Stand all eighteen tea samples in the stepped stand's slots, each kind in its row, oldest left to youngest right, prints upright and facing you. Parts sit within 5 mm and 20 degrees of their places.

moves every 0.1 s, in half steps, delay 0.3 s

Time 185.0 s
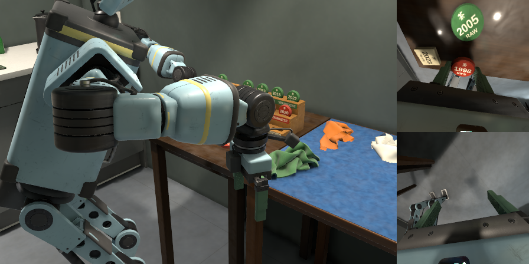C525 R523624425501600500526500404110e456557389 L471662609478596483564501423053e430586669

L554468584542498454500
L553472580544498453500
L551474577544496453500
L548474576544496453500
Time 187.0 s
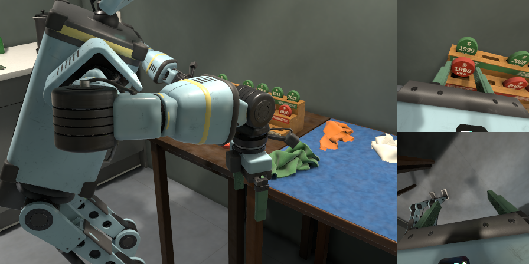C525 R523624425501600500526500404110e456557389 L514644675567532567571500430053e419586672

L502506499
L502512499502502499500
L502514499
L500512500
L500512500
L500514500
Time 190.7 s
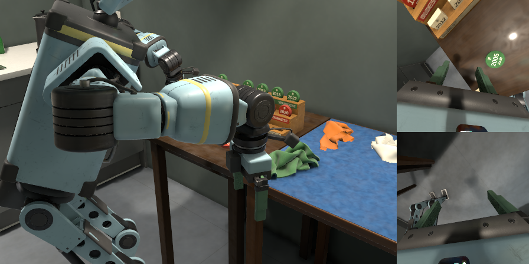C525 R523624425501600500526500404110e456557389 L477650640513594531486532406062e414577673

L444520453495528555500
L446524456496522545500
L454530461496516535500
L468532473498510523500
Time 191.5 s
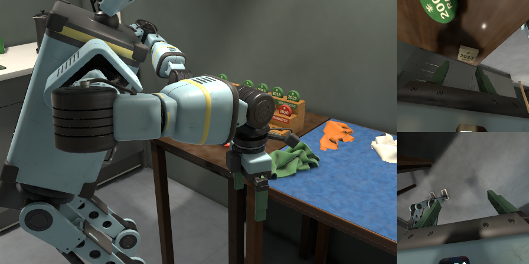C525 R523624425501600500526500404110e456558389 L456659623458585531442501419062e441580666

hold
hold
hold
hold
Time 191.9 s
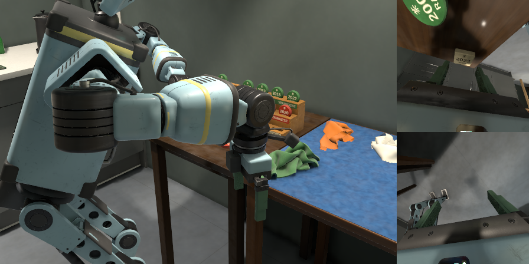C525 R523624425501600500526500404110e456558389 L455662622457585531441500419062e442582665

L499512503
L498524504502498499500
L498528504
L498526501
L500520500
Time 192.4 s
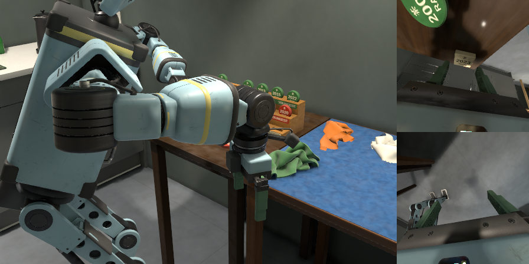C525 R523624425501600500526500404110e456558389 L455664623457585531441500419062e442583665

L500512500
L500506500
hold
hold
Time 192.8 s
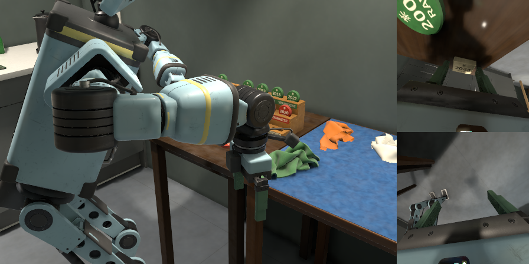C525 R523624425501600500526500404110e456558389 L454669623457585531442501419062e442586665

L500500500499500498474
hold
L500500500500500500500
hold
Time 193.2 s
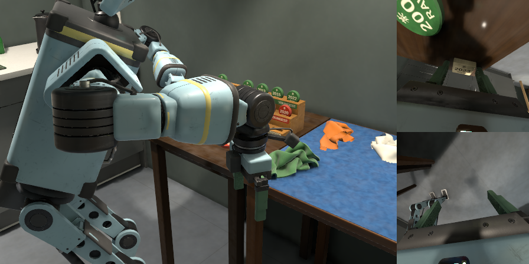C525 R523624425501600500526500404110e456558389 L454669623457585531442501419061e443586664

hold
hold
L502486499
L508470497
L528456492501496497500e509472499
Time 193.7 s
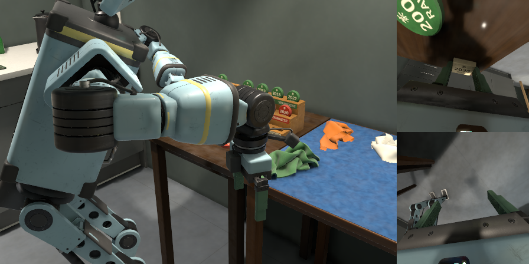C525 R523624425501600500526500404110e456558389 L454669623457585531442500419047e442586665

L551452484500492493500e524470489
L582458472499486484500e538476481
L600468460498478475500e543482478
L607474456500472467500
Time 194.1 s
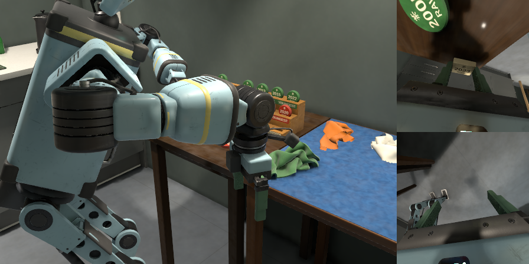C525 R523624425501600500526500404110e456557389 L457664622458585531443501418047e443583665

L605480460500466462500
L600486463500464460500
L596488465499464458500
L593490467500462455500
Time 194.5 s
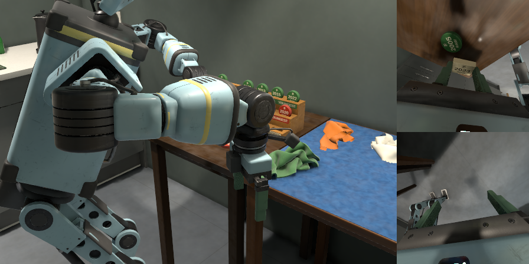C525 R523624425501600500526500404110e456557389 L477656614469592525457510410047e451578660

L591490471500462455500e523496483
L588492475500462455500e523498481
L590490478500462455500e523502481
L591492480500462455500
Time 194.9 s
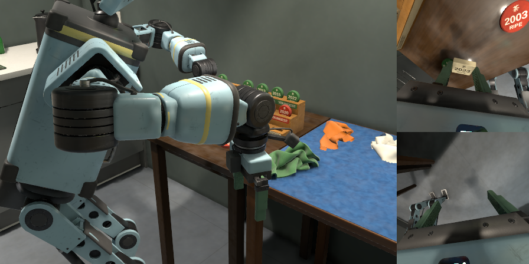C525 R523624425501600500526500404110e456557389 L498653606492598519488518402047e457578656

L591492483501462457500
L596492487501462457500
L598494490500462455500
L601494495501464457500
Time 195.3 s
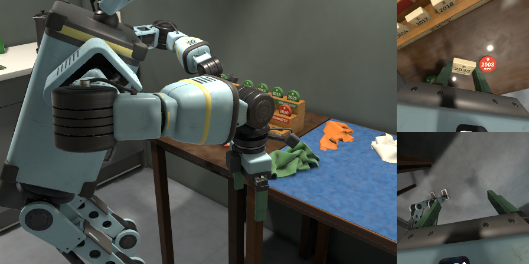C525 R523624425501600500526500404110e456557389 L515651602516597520517517403047e463579651

L606494499502464458500
L611498503501468461500e541520441
L613504506502472466500e539520438
L600510512501480476500
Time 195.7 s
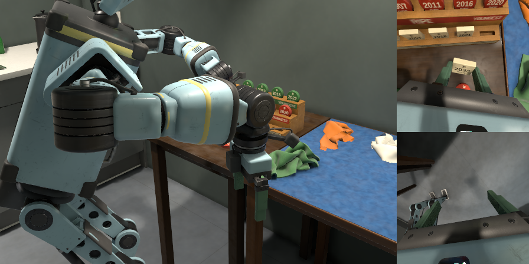C525 R523624425501600500526500404110e456557389 L538650598541587528551504414047e470583643

L578516514500488486500
L552516514501494490500
L531520511
L517516508
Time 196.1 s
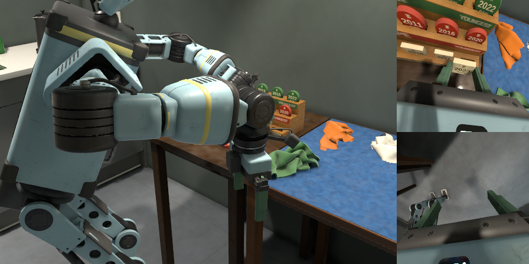C525 R523624425501600500526500404110e456557389 L561650599553576539567490427047e478587630

L507510503
L501504502
hold
hold
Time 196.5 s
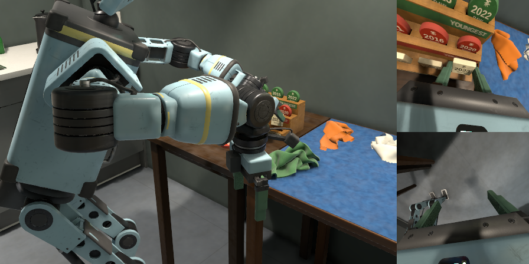C525 R523624425501600500526500404110e456557389 L570654601555573540569487429047e480591624

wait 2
L502508499
L502516499502498499500
L500516500
L499512503
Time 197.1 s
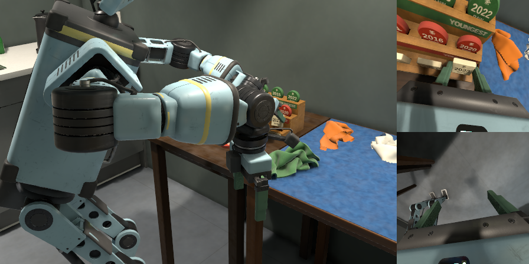C525 R523624425501600500526500404110e456557389 L570654601555573540569487429047e481591624

L499510506
L499508506
L499510503510498496500
L499510498520496494500
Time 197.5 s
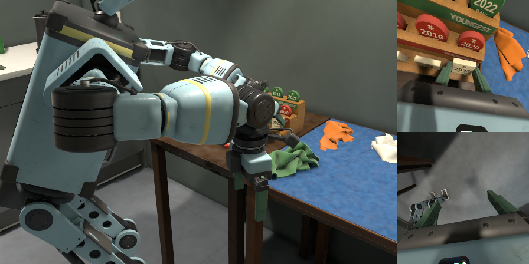C525 R523624425501600500526500404110e456557389 L570657602555572541569487429047e481593623

L498512497526496493500
L500514496526498493500
L500512496523498492500
L500508496521498492500
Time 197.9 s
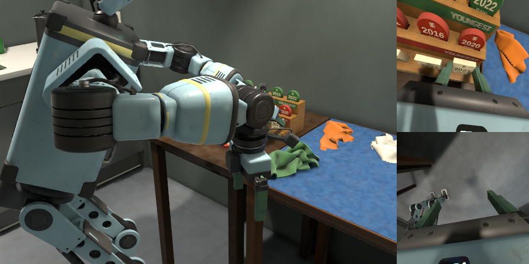C525 R523624425501600500526500404110e456557389 L570659601557566549571492430047e481594620

L501504497513500494500
hold
hold
hold
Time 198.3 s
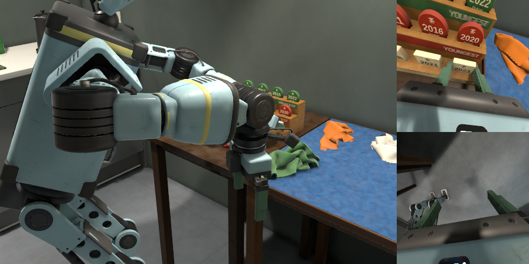C525 R523624425501600500526500404110e456557389 L570661601559554560571500430047e483598613

hold
L500502500500500500510
L500502500500500500509
hold
hold
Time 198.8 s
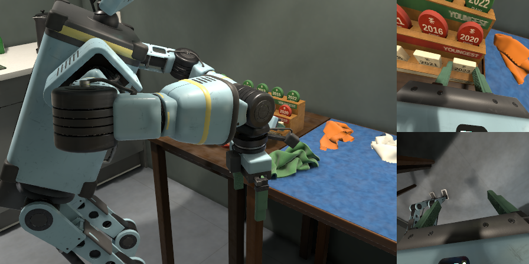C525 R523624425501600500526500404110e456557389 L570661601560553560571500430049e483598612

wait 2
L493488493
L484476486499500503500
L467466478494502509500e500466526
L452468473486506519512
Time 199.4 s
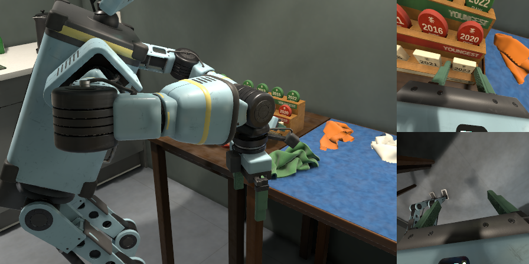C525 R523624425501600500526500404110e456557389 L570661600560553560571500430056e483598612

L441480474477508531500
L433494476470510543500
L437498479466512548500
L440502481465514549500
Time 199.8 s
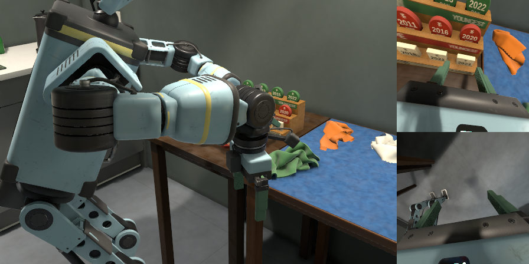C525 R523624425501600500526500404110e456557389 L561655595556563554569502427067e483592618

L442506483465514549500
L442506483466512548500
L440506484466512548500
L437506483465514549500
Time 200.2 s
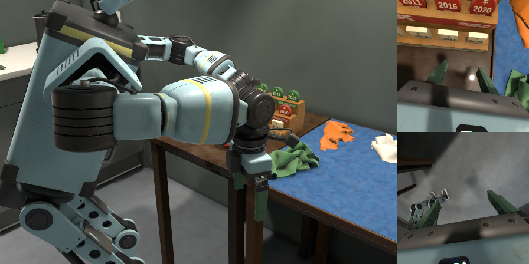C525 R523624425501600500526500404110e456557389 L549654592537586535561506421068e479588628

L434508482465514549500e490512514
L433510484466512548500e491516508
L435516484471510540500e492522505
L445520488477508531500
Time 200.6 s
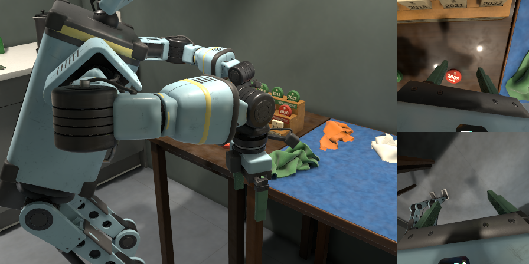C525 R523624425501600500526500404110e456557389 L535655588501600507550505413068e475589634

L462526493487504520500
L478526495493502511500
L491520496
L497512499
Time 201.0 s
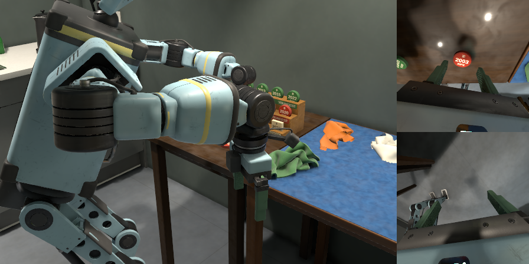C525 R523624425501600500526500404110e456557389 L522659585475596489543501410068e473594635

L500504500500500500500
L500502500
hold
hold
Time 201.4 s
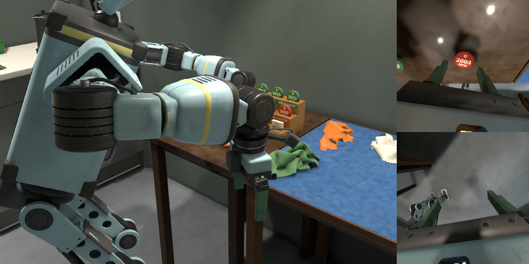C525 R523624425501600500526500404110e456557389 L520663585471595487542500409068e473597635

hold
L500512500500502500500
L499524498
L499530498
L500526500
L500518500
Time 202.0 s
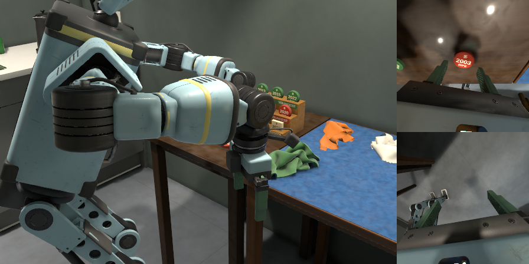C525 R523624425501600500526500404110e456557389 L520664585471595487542500409068e473597635

L500512500
L500508500
hold
hold
